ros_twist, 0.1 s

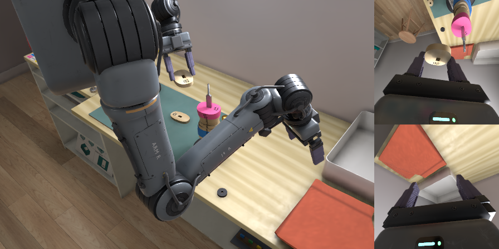R 469 -215 287, 34 0 -94, 0 100 0, 94. L 265 153 366, -3 -57 -82, 100 -5 0, 56. Base. Camera -22 -716 948, 24 72 -65, 93 -37 -7

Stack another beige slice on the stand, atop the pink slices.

right_twist: {linear: {x: 0.000, y: 0.000, z: 0.000}, angular: {x: 0.00, y: 0.00, z: 0.00}}
right_gripper: {position: 0.094}
left_twist: {linear: {x: 0.025, y: -0.004, z: -0.014}, angular: {x: 0.00, y: 0.01, z: 0.70}}
left_gripper: {position: 0.046}
cmd_vel: {linear: {x: 0.000, y: 0.000}, angular: {z: 0.00}}
